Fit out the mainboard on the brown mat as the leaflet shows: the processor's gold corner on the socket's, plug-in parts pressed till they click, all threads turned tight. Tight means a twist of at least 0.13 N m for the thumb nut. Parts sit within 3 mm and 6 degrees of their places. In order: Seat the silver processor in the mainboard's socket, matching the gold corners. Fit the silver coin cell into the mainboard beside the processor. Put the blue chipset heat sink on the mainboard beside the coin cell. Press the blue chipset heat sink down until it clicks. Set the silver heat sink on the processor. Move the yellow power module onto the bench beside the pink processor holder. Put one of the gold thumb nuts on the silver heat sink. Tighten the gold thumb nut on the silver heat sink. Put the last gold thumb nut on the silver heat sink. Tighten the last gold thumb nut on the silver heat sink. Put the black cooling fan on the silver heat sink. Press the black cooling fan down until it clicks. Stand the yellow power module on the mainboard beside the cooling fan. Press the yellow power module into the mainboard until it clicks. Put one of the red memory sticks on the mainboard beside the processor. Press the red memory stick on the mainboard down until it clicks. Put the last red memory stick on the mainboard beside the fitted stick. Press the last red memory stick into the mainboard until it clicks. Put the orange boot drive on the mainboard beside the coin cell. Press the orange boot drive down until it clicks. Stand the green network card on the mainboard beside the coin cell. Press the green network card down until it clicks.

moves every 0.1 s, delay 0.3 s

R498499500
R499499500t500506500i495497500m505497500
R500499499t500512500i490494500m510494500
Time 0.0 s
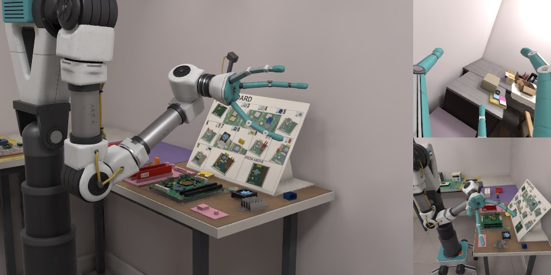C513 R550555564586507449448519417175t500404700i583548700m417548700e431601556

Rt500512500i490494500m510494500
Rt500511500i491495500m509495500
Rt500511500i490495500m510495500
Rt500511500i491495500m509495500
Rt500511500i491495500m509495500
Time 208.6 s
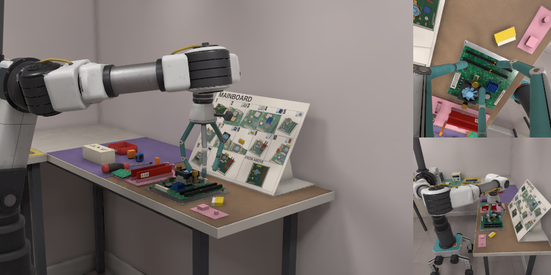C513 R500619636500600501421500439071t500458699i536521699m464521699e501536548

R517506478500459500500e495505478
R517506478500458500500
R517506478500458500500
R516505478500458500500
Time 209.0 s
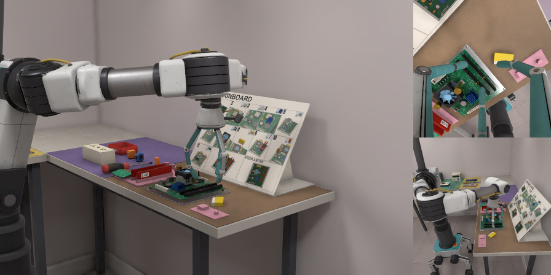C513 R506621629500600500456500410071t500458699i536521699m464521699e500539541

R516506477500459499500
R516506478500460499500
R515506480499463499500
R511508484499471500500
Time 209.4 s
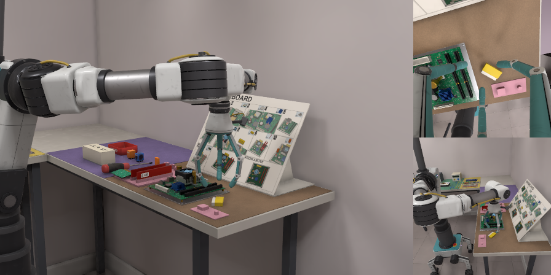C513 R512624622500600500500500400071t500458699i536521699m464521699e499540535

R507509489499480500500
R503507494500489500500
hold
hold
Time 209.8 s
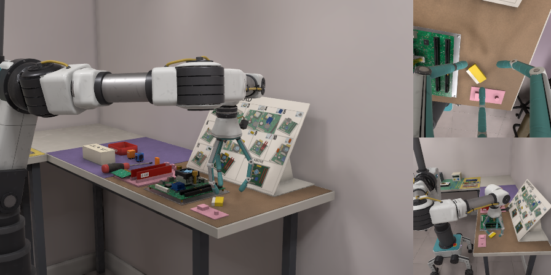C513 R517626616500600500537500407071t500458699i536521699m464521699e497542530

hold
hold
R499500500
R499501500
R499503499
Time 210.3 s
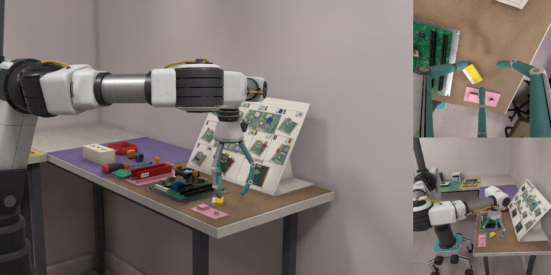C513 R517628615500600500543500410071t500458699i536521699m464521699e497543529

R499505499
R500506499
R499506499
R499506500
R499506500
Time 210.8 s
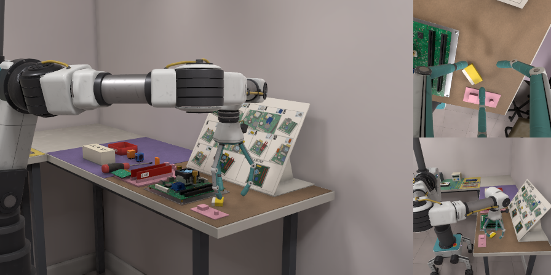C513 R517629614500600500543500410071t500458699i536521699m464521699e497544529

R499506500
R499506500
R499506500
R498507500
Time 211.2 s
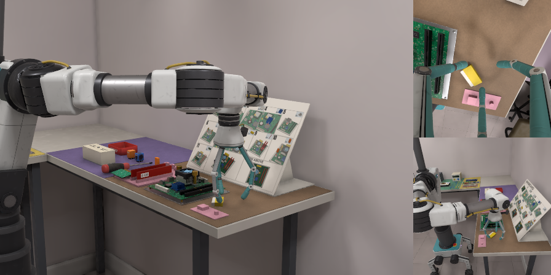C513 R518631614500600500543500410071t500458699i536521699m464521699e497544529

R498506500e500501499
R498504500e500498500
hold
hold
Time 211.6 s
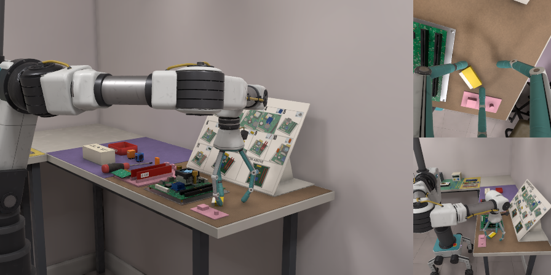C513 R518634614500600500543500410071t500458699i536521699m464521699e497545529

hold
hold
Rt500503500i498499500m502499500
R497499500t500505500i496497500m504498500
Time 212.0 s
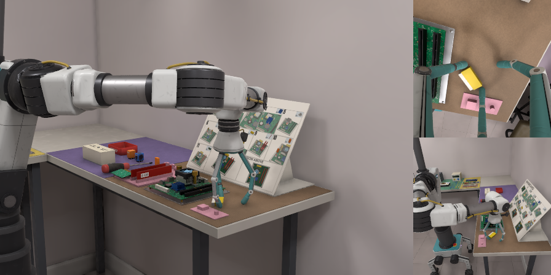C513 R518635614500600500543500410071t500458699i536521699m464521699e497544529

hold
R496499501t500505500i496497500m504497500
Rt500505500i496498500m504497500
Ri496498500m504497500
Rt500501500i499500500m500499500
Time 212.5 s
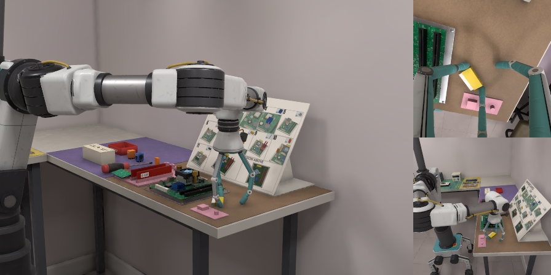C513 R517635614500600500543500410063t500463699i534519699m467519699e497544529

Rt500504499i496498499m506495499
R499500500t500507498i493496498m509493498
Ri492496498
Rt500507499i494496499m509492498
Ri497498500
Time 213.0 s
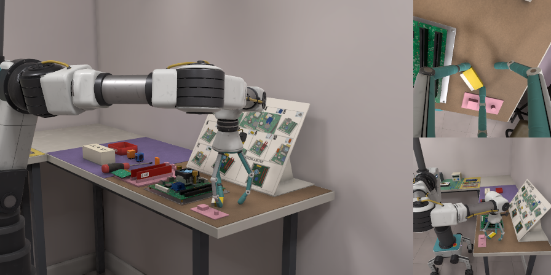C513 R517635614500600500543500410058t500465699i530518699m469519699e497544529

R499497500
R499488500
R499476500
R498463500501499500500
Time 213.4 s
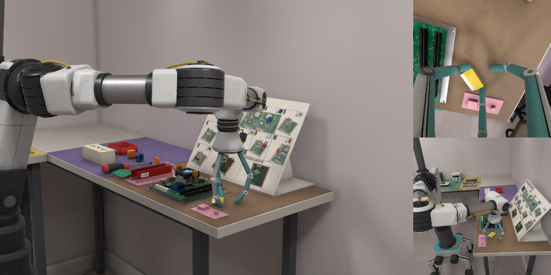C513 R517635614500600500543500410050t500467699i522513697m469519699e497544529

R497456502501498499500
R495454510503495496500
R491459521506490491500
R487470537510484484500m507490498
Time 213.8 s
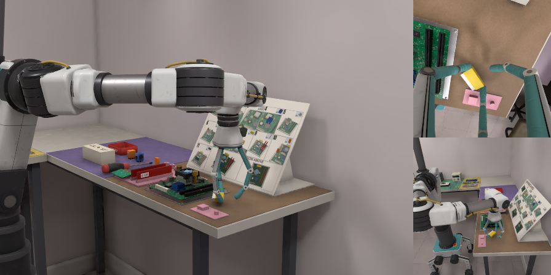C513 R517630614500600500543500410050t500467699i522513698m471520699e497543529

R482483549513478479500
R480492557514474474500e504493511
R479497561514473471500
R478500563512473469500
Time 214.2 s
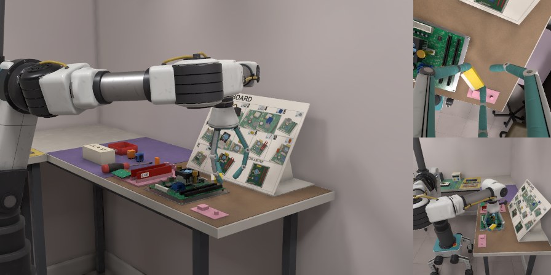C513 R516617620508600506551501414050t500467699i522513698m470520699e496540528

R477501563511473467500
R476502564509474466500
R477504562508476465500
R480511553506481470500
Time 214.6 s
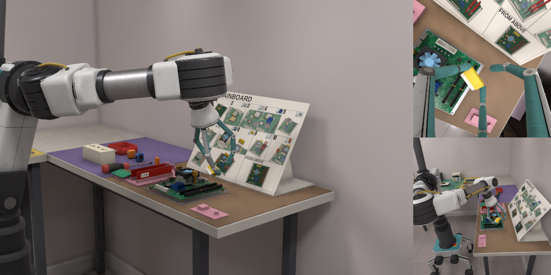C513 R512616640532591525572494431050t500467699i522513698m470519699e498538534

R485519540504486477500
R490525525503492486500
R494526512
R497519504
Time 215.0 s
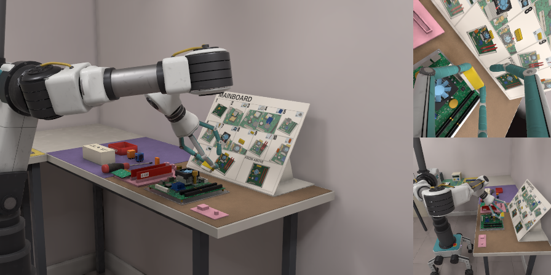C513 R507616660553573544582470450050t500467699i522513698m470519699e502537550

hold
R499503500
hold
hold
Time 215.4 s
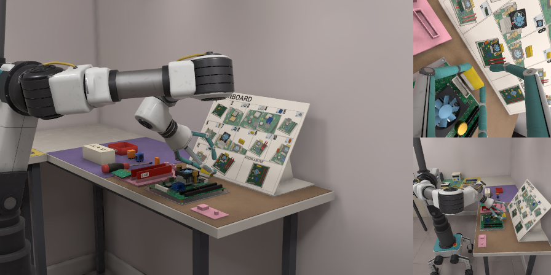C513 R505624666558565549581462455050t500467699i522513698m470519699e504542559

hold
R497499499e498496500
R495499497499500500500
R496498498496500504500
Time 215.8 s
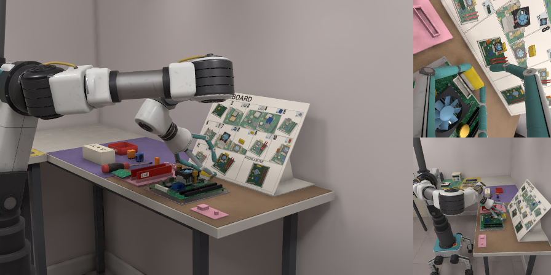C513 R505625666558564550581462455050t500467699i522513698m470519699e504543559

R498497499493500509500
R501496502490500512500
R501495502489500514500m507489498
R500494503488500515500
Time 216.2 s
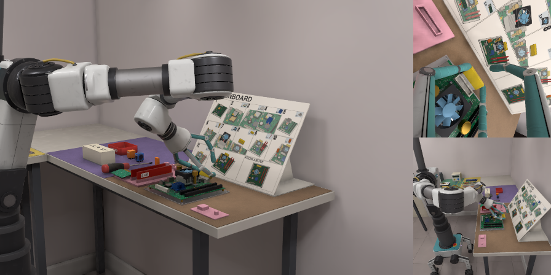C513 R504625665557567548581462456050t500467699i522513698m470519699e503541560

R500495503488500515500
R501495503488500515500
R501496502488499515500
R501496502488499515500
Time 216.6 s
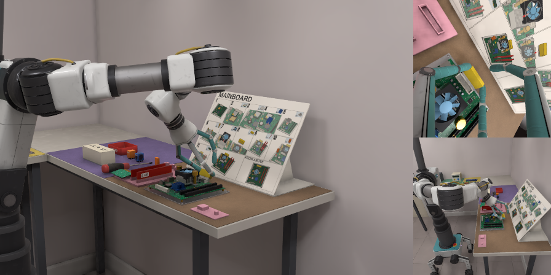C513 R504625666546580539586469460050t500467699i522513698m470519699e503537560

R501497502488500515500
R500497502488500515500
R500498502488500515500
R500498502488500515500e500502517
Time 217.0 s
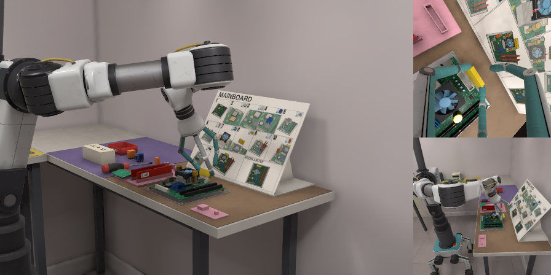C513 R504625665533590528591478464050t500467699i522513698m470519699e503536562

R501499502488500515500
R501499502488500515500
R500500502488500515500
R500500502488500515500
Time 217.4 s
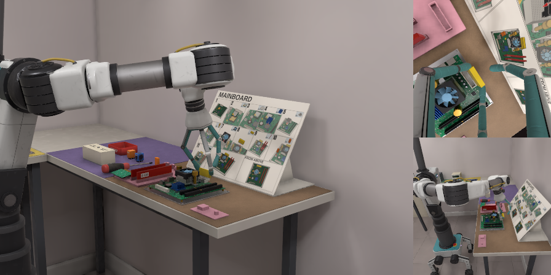C513 R504625665517597515593489466050t500467699i522513698m470519699e503536567

R500500502488500514500
R500501502488500514500
R499500501489500513500
R497494499494500508500
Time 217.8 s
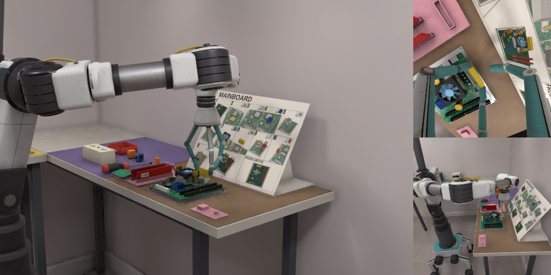C513 R503626665501600501594499466050t500467699i522513698m470519699e502537575

R494488497500500501500
R491486493506500494500
R488489490508500490500
R490495491507500492500
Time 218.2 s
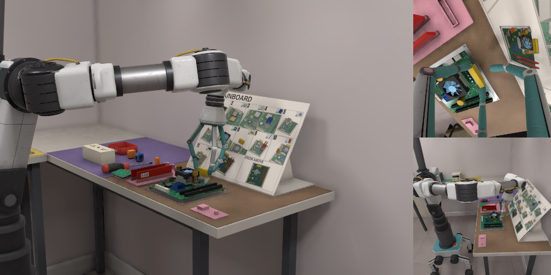C513 R503626664489599491594508466050t500467699i522513698m470519699e501540583

R493497495504500495500
hold
hold
hold
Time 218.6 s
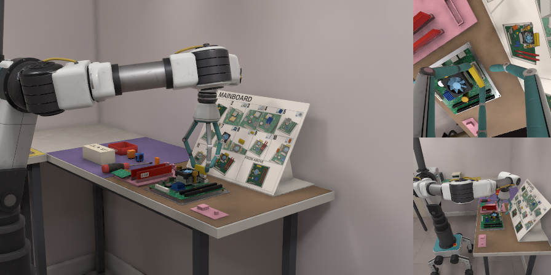C513 R500623662497600498594502467050t500466699i522513698m470518699e502537576

hold
R498499499503500495500
R497500498506500491500e500493487
R497501498507499491500
R497502498506499493500
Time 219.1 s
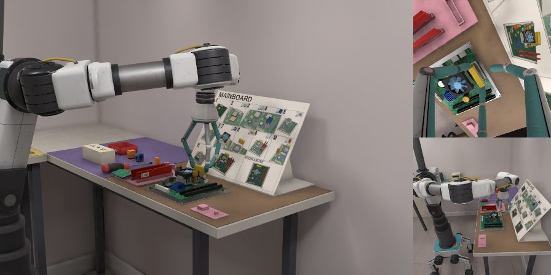C513 R500623662498600499594501467050t500466699i522513698m470518699e502537575

R498504499
R498505500501500498500
R498503500
hold
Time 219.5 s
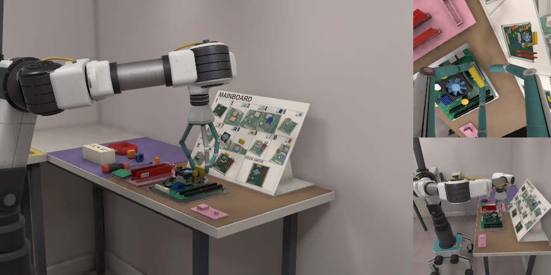C513 R500624662507600506594495467050t500466699i522513698m470518699e502535571

hold
hold
Rt500505499m505493499
Rt500502500m502498500
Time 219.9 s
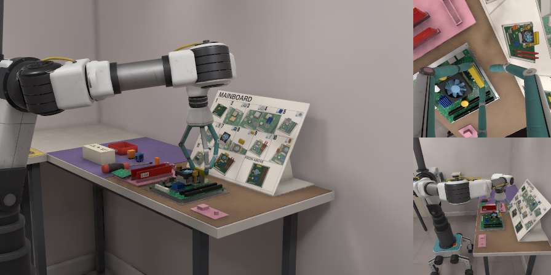C513 R500625662508599506594495467050t500466699i522513698m470518699e502535570

Rt500499500m499500500
Rt500499500i501501500m499501500
R499500500t500498500i502501500m498501500
Rt500498500i503502500m498501500
Rt500494500i507504501m495502500
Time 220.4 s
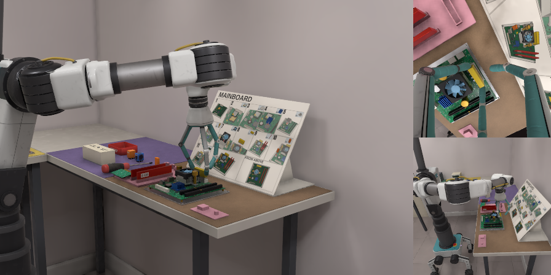C513 R500625662508599506594495467052t500465699i522513698m469519699e502535570

Ri510506501m497501500
Rt500498500i509505501m499500500
hold
R499497500
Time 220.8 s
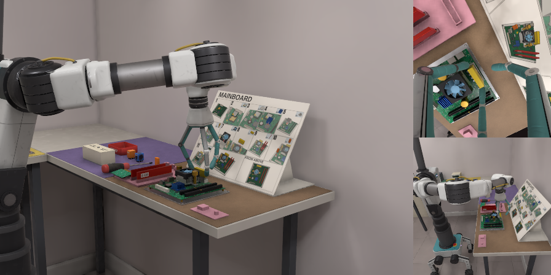C513 R500625662508599506594495467062t500460699i527516698m465521699e502536570

R499491500
R499484500t500502500i498499500m502499500
R499485499497501504500t500508500i493496500m507496500
R500490499494501508500t500512500i490494500m510494500
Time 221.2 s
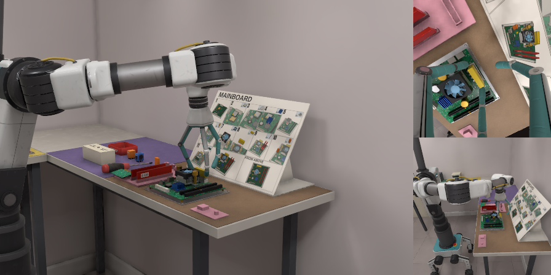C513 R500625662508599506594495467067t500460699i534520699m465520699e502536570

R500496499494501508500t500512500i490494500m510494500
Rt500510500i491495500m510494500
R498501500t500504499i495497499m505497499
R498504500t500501500i500500501m501499500
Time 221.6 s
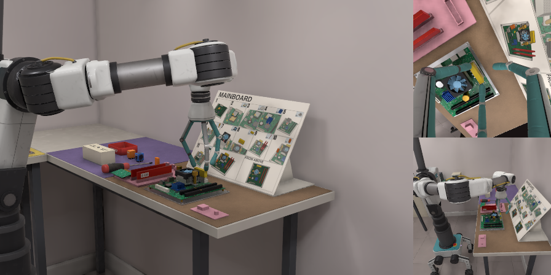C513 R500621661503600503594498466049t500470699i526515699m473516699e502535571

R499507500t500501500i500500501m501499500
R499509500t500505499i495497499m506496499
R499511500t500507498i491495497m508494498
R499513500t500506499
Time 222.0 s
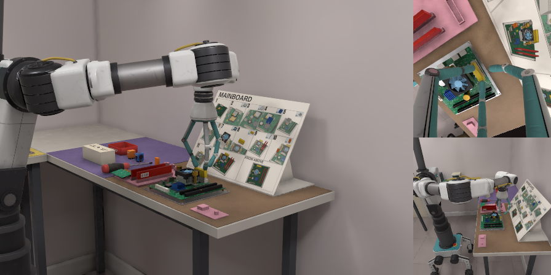C513 R500622661500600501594500466035t500476699i521512699m480512699e502536573

R499515500t500504500i496498499m504497500
R499515499t500502501i497498500m501499501
Rt500499502i500500501m499500502
Rt500497502i502501501m497499502
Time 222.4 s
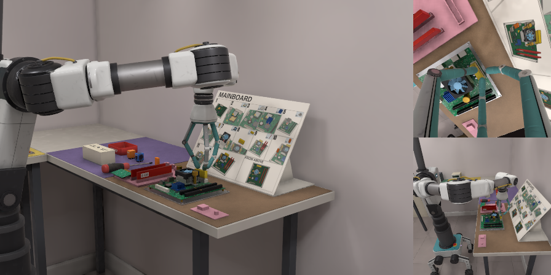C513 R500624662500600501594500466017t500483697i513508697m489507696e502537573

Rt500495502i504502501m496500502
R501513498499500499500m495500502
Rt500494503i503502501
R500513499m494501503
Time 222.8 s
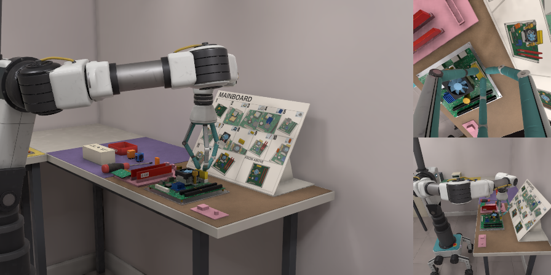C513 R499624662500600501594501466016t500486696i513507698m489509696e502537573

R500512499i502501501
R500503499t500494503i502501501m493502503
R498493499499501499500t500492503i503502501m491503503
R490483500499504499500t500491503i504502500m490504503
R478476502500508499500t500497502i498499500m498501502
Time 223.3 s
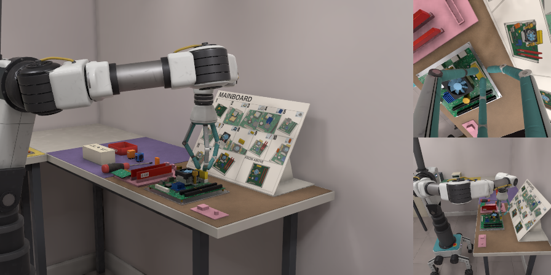C513 R500624662499600501594501466019t500485696i517510699m489508696e502537573

R458478506500514499500i497498499m502499500e497484507
R441488509500521499500t500507498i491495498m508495498
R430498512500525500500t500503500i498499500m502499500
R426502513500527500500t500502500i498499500m502499500
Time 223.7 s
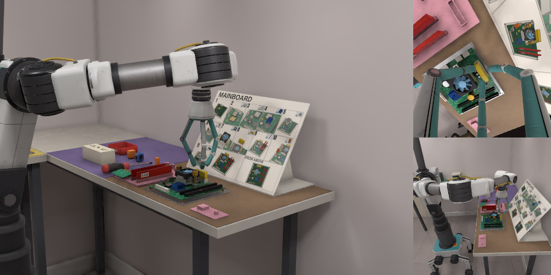C513 R497620662500600500592500461029t500479699i518510699m482511699e502536573

R429503511500526500500t500505499i495497499m506497499
R437504510500524500500t500500501i500500501m500500501
R452507507500519500500t500503499i496497499m504498499e494498524
R467509505500513501500t500497501i504502501m496502501e496499516
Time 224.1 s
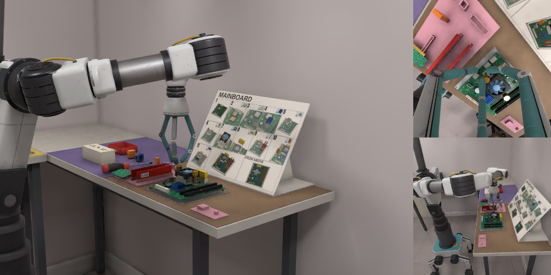C513 R476619665501600500579500439020t500483699i514508699m486508699e501531580

Ri503502501e498501508
R491504501
hold
hold
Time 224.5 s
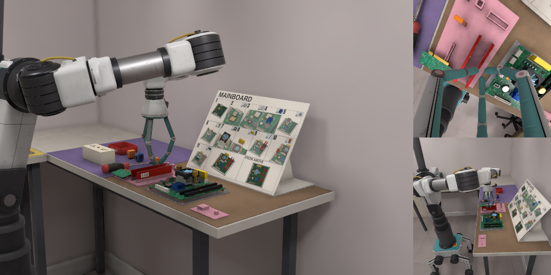C513 R461621667501600500566499425016t500484699i512507699m488507698e498530589

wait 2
R499501500
R499503500
R498505500
R498506500
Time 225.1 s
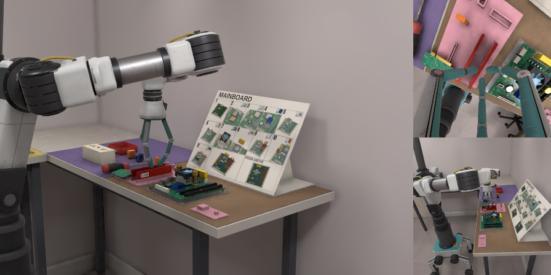C513 R460622668500600500565500424021t500483699i514508700m486508699e498530590

R498507500
R498507500
R499507500
R499506500
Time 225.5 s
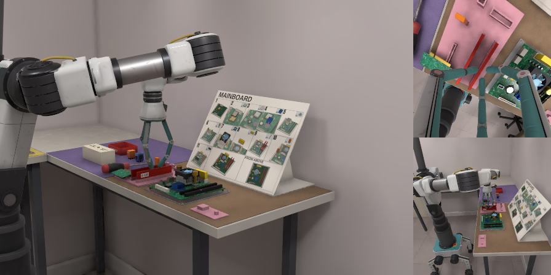C513 R460623667500600500565500424021t500483699i514508700m486508699e498531590

R499506500
R499506500
R499506500
hold
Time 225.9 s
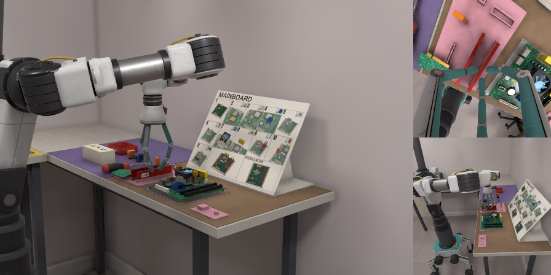C513 R460626667500600500565500424021t500483699i514508700m486508699e498532590

hold
hold
R498499500
hold
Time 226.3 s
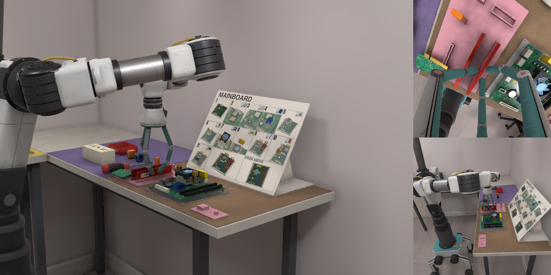C513 R460628667500600500565500424021t500483699i514508700m486508699e499533590

hold
Rt500504500i496497500m503498501
hold
Rt500505500i495497500m504498500
Rt500504500i496498500m505497500
Rt500505500
Rt500507497i490494496m509494496
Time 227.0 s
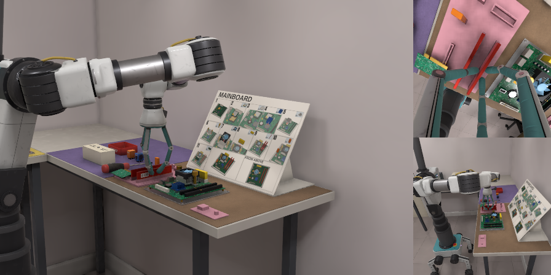C513 R460628667500600500565500424015t500486699i511506700m488507700e499533591

Rt500514494i481488491m518489491
Rt500520491i477485487m523486487
Rt500521491m520486489
Rt500522491i480485489m520485489
